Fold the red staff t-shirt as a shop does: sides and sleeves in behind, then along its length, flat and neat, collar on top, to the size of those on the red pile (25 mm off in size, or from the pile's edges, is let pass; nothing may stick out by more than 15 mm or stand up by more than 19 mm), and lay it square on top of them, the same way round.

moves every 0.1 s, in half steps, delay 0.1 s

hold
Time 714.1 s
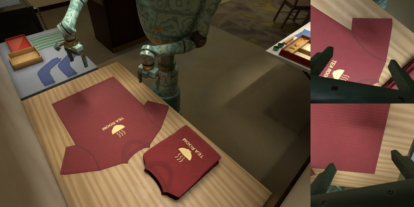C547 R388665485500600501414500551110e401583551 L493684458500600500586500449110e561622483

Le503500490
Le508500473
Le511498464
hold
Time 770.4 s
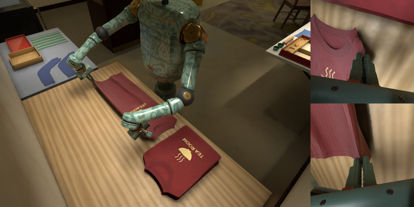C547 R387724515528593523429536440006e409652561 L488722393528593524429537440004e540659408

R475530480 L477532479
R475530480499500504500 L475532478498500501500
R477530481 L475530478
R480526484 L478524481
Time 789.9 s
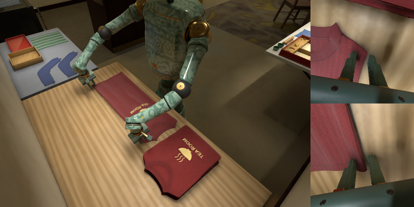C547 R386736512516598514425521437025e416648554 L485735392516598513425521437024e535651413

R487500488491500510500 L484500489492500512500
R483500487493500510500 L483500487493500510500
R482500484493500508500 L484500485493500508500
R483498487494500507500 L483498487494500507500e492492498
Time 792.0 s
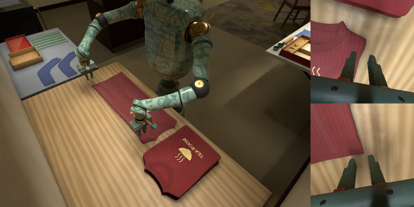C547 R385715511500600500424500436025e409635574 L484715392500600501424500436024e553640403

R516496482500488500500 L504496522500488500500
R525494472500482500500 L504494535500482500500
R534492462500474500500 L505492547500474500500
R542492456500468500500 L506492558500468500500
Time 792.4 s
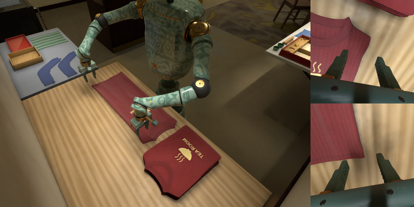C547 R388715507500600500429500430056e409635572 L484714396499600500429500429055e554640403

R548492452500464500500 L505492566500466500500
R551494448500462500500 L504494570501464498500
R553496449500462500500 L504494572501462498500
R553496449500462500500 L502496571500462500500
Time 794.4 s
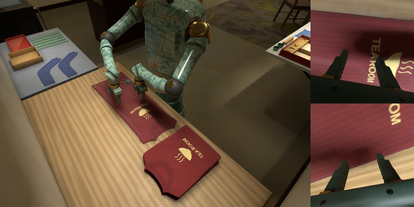C547 R443722460500600500554500416056e426647528 L478722473500600499554499416055e526654420

R523512486500486500500 L495512532502486501500
R515506492498492499500 L496508520500490500500
R505502497498496499500
L499500504
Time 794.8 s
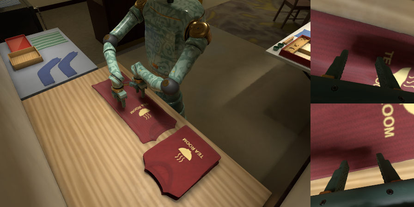C547 R448725457500600500564500423056e431649524 L476725480500600500564500423055e522657425

R500500500
hold
hold
R500504500 L502502501
R500508500 L502506501
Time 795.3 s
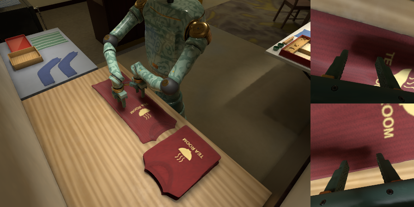C547 R448725457501600500564499423056e431649524 L476725480500600500564500423055e521657426

R502510501 L501510502
R501510502 L499510502
R501512502501500502500 L499510502
R500512500 L499510502
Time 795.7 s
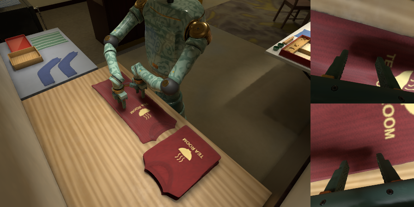C547 R448727457501600500564499423056e431650524 L476727481500600500564500423055e522658426

R500510500 L502508501
R499510502 L502508501499502502500
R501512502 L499510502
R502512501 L499510502
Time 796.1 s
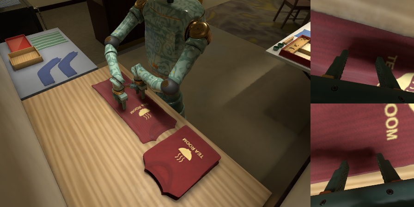C547 R448730457500600500564501423056e433651524 L476729481500600500564500423055e522659427

R500510500 L499508502
R500510500 L500508500
R499510502 L502510501
R499510502 L501510502
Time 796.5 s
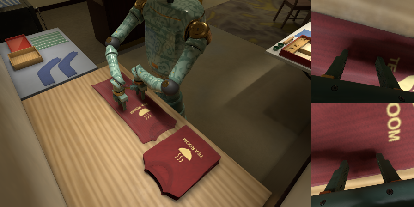C547 R448732457500600500564501423056e434652524 L476731481500600500564500423055e522661428

R502510501 L501510502502500501500
R502512501500502500500 L499508502
L500506500
R500502500
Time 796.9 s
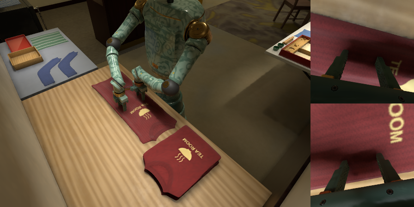C547 R448735457500600500564501423056e435654524 L476734481500600500564501423055e523662429

R500500500
hold
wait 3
R500502500 L500502500
R500504500 L500504500
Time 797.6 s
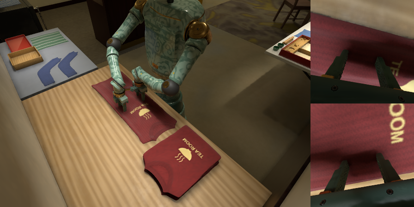C547 R448735457500600500563501423056e435654523 L476734481499600500564501423055e523662429

R502506501 L501506502
R502506501 L501506502
R499504502 L502506501
R499504502 L500506500
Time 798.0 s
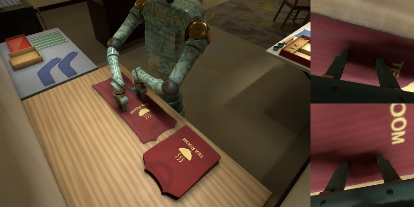C547 R448737457500600500563500423056e436654523 L476735481499600500564501423055e523662429

R500506500 L500506500
R500506500 L500506500
R499506502
hold
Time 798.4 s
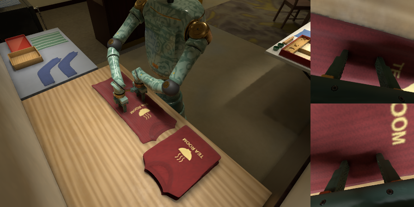C547 R448737457500600500563500423056e436655523 L476736481499600500564501423055e524663429

hold
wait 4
R499506502500500500497 L500504500500500500497
L502506501500500500508
R499504502500500500497 L502504501500500500497
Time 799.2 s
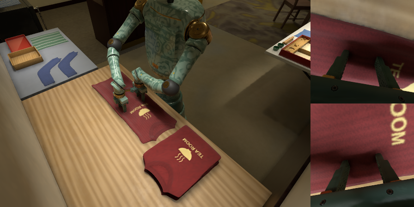C547 R448737457500600500563500423053e436655523 L476736481500600500564500423052e523663430

hold
R500506500500500500497 L500506500500500500497
hold
R501504502500500500497 L500504500500500500497
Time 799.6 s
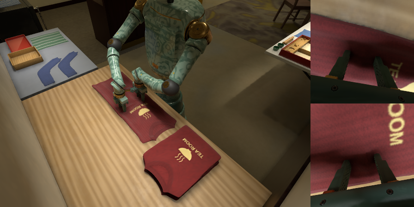C547 R448737457499600500563500423048e436655523 L476736481500600500564500423047e523663430

hold
R499506502502500501497 L500504500502500501497
hold
R499506502500500500497 L502506501500500500497
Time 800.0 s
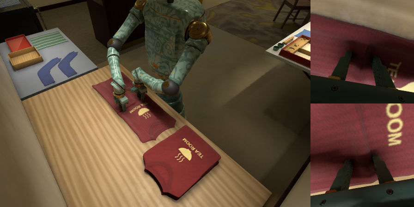C547 R448737457499600500563501423042e436655523 L476736481499600500564501423042e523663430

hold
R499506502500500500497 L502504501500500500497
hold
R501504502500500500497 L500506500500500500497
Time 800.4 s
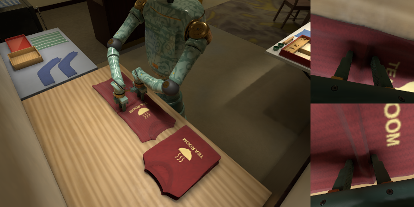C547 R448737457499600500564500423037e436655523 L476736481499600500563500423036e523663430

hold
R499506502502500501497 L500506500500500500497
L502504501
R499506502501500498497 L502504501500500500497
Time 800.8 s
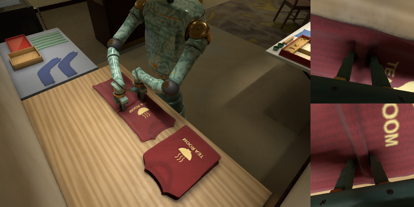C547 R448737457499600500564501423032e436655523 L476736481499600500563500423031e523663430

hold
R499506502500500500497 L500506500500500500497
hold
R501506502500500500497 L500504500502500501497
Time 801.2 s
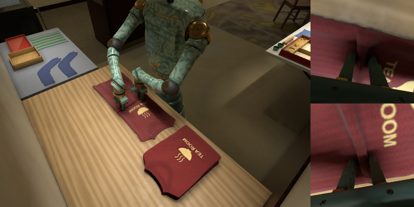C547 R448737457499600500564500423026e436655523 L476736481499600500563500423026e523663430

hold
R499504502500500500497 L502506501501500498497
hold
R499506502502500501497 L500506500500500500497
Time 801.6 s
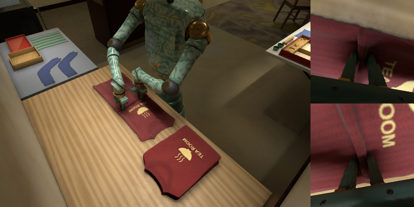C547 R448737457499600500564500423022e436655524 L476736481500600500563500423022e523663430

hold
R502506501500500500497 L502506501500500500497
hold
R499506502500500500497
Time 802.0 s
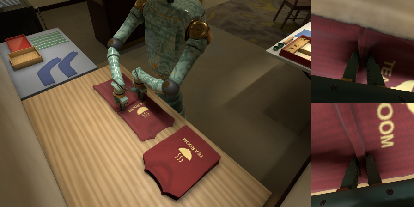C547 R448737457499600500564500423018e436655523 L476736481499600500563500423018e523663430

L501504498500500500497
R499506502501500498497
L500506500500500500497
R499506504
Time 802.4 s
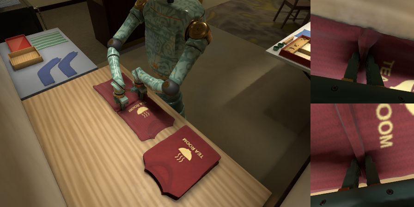C547 R448737457500600500564500423014e436655523 L476736481499600500563501423014e523663429

L502506501500500500497
hold
hold
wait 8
R499506502502500501496 L501506498500500500497
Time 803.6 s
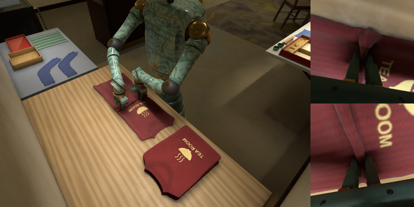C547 R448737457500600500564500423014e436655523 L476736481499600500563501423012e524663430

R499506502502500501505 L502506499500500500497
R499506502500500500505 L502504499501500498497
R499506502500500500505
R499506504500500500505 L500506500
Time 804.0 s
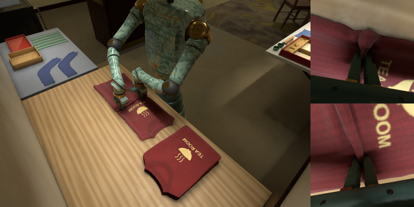C547 R448737457500600500564500423009e436655523 L476736481499600501563501423008e524663429

hold
R499506502502500501505 L502504501498500499497
L500504500498500499505
L500506500500500500505
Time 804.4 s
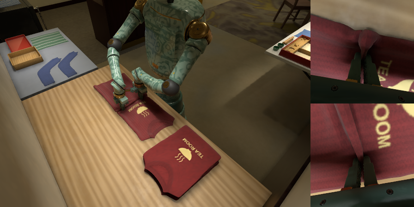C547 R448737457500600500564500423008e436655523 L476736481500600500563500423007e523663430

hold
hold
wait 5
R499500504 L502500499
R499494502 L502494499
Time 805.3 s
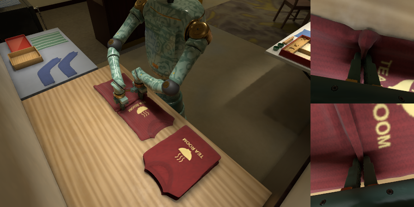C547 R448737457500600500564500423008e437655523 L476736481500600500563501423007e523663430

R500484500500500500505 L502484499
R501470498 L503470497
R504458495 L506458495
R506452493 L507452492
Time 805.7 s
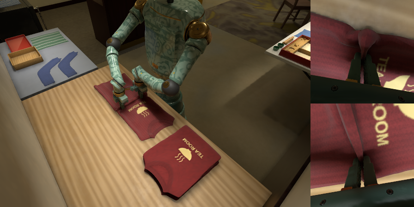C547 R448733457499600500564500423008e435653524 L476731481499600500564501423007e523661428

R509452490500500500500 L509452490
R510452486 L512454487499500498500
R515454484 L513454483
R518454480 L516454480
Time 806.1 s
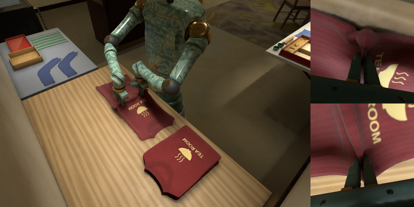C547 R450723455499600500564500423008e432649523 L478721478500600500564500423007e523656423

R521456477 L519456477
R522456475 L522458475
R522458475 L521458477
R520458475 L519458477
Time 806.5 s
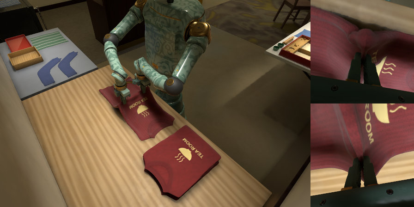C547 R454713450499600500564500423008e433644518 L483712473500600500564500423007e526649417

R522458475 L520458475
R522458475 L520460475
R522460475 L522460475
R522460475 L522460473
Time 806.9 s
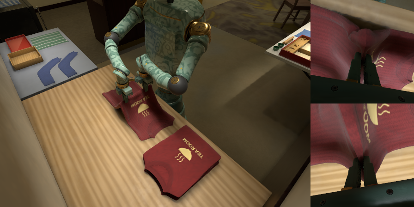C547 R459705444499600500564500423008e436639513 L487703468500600500564500423007e530643411

R524460476 L522460473
R522460473 L522460473
R523460471 L522462473
R523460471 L523462471
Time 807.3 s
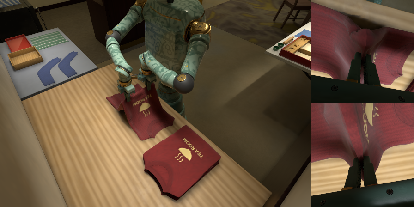C547 R464696439499600500564501423008e440635508 L492695462500600500563500423007e535636406

R527462472 L525462472
R525462472 L525462472e539476482
R522460473 L522460475
R519458478 L517458478
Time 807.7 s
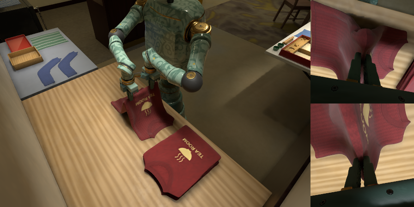C547 R469688433499600500564501423008e446630502 L497687456500600500564500423007e543629402

R515456484 L513456483
R512454489 L510454486
R509456492 L507458490
R506464495 L506466495
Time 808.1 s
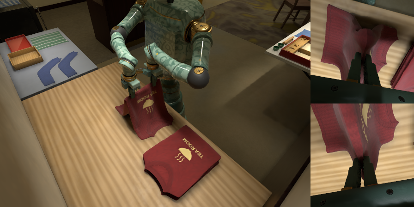C547 R472679429499600500564500423008e451624499 L500677453500600500564500423007e548622399

R503476497 L502476499
R502484501 L501484498
R500492500 L500492500
R500496500
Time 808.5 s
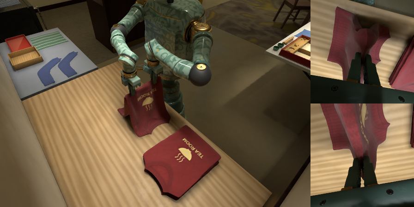C547 R472674429499600500564500423008e452621498 L500673452500600500564500423007e549618399

hold
hold
hold
hold
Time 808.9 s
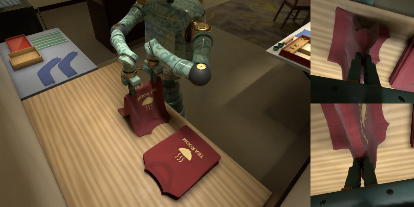C547 R472674428499600500564501423008e452621498 L500673452500600500564500423007e549618399

hold
hold
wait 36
R501496502 L502494501
R501486502e501490502 L502486501e502470501
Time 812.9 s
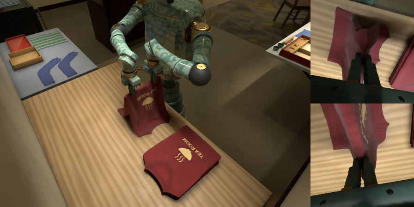C547 R472674428499600500564500423008e452621498 L500673452500600500564500423007e549618399

R500472500e508480502 L502472501e501444502
R500458500e510472503 L499460502e501432504
R501452502e510472503 L501452502e501432504
R501458502e509470505 L501458502e503440505
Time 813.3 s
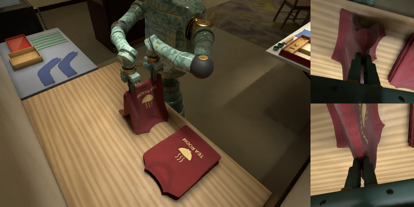C547 R472667428499600500564500423008e453617498 L500666452500600500564500423007e549608399

R499460502e510466503 L500460500e503444505
R500462500e510468503 L500462500e503448505
R500464500e508470502 L499462502e503452505
R502468501e508472502 L501468502e501458504
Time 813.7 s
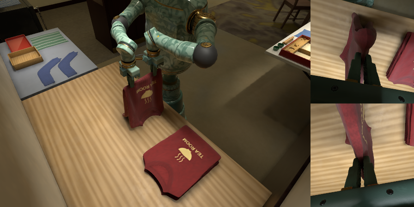C547 R472659429499600500564500423008e455610499 L500658452500600500564500423007e550596400

R499470502e508474502 L502470501e501462502
R499466502e508470502 L500464500e503456505
R502462501e508466502 L500462500e501452504
R502462501e508468502 L499464502e501454504
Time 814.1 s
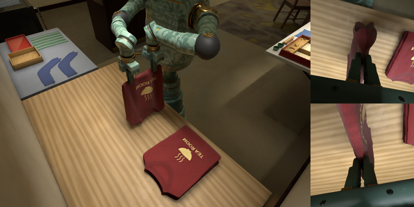C547 R472652429499600500564500423008e456604499 L500651452500600500564500423007e550587401

R500466500e508472502 L501466502e501458504
R500468500e508472502 L500466500e501458502
R499468502e506470502 L500466500e501458502
R499462502e506468502 L500462500e501452504
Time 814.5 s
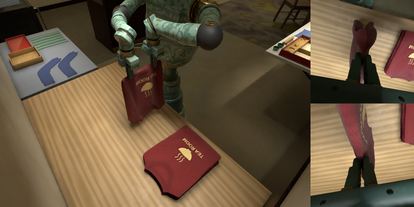C547 R472645428499600500564500423008e458597499 L500644452500600500564500423007e551577402

R499462502e508470502 L502462501e501450504
R502466501e510470501 L501466502e499450504
R502474501e508470502 L501474502e497456503
R502486501e504480501 L500484500e497468503
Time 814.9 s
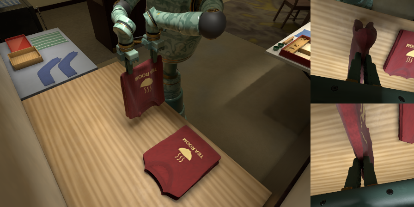C547 R472638429499600500564500423008e460591499 L500636452500600500564500423007e551567403

Le497484503
hold
hold
hold
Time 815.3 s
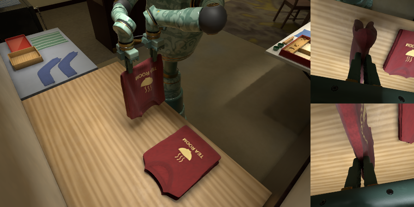C547 R472637428499600500564500423008e460589500 L500635452500600500564500423007e550563403

hold
hold
hold
hold
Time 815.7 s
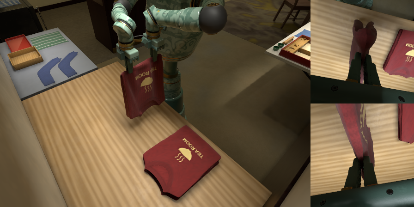C547 R472637429499600500564500423008e460588500 L500635452500600500564500423007e550563403

hold
hold
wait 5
R498498501501500498500 L500500500
R495498503 L498500499
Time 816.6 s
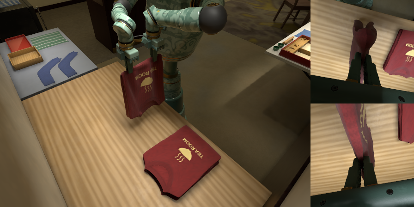C547 R472637429499600500564500423008e460588500 L500635452500600500564500423007e550563403

R490498505500504500500 L494500498500504500500
R486498506500508500500 L492498500500508500500
R481498509500510500500 L488498499500510500500
R476498510500512500500 L486498498500512500500
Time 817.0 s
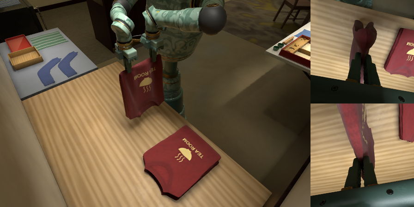C547 R470637429500600500562500421008e459589500 L499635452500600500561500421007e550563403

R471498512500516500500 L482498497500514500500
R467498513500518500500 L479498494498518501500
R462498516500520500500 L475500493498520501500
R459500517500522500500 L473500492500522500500
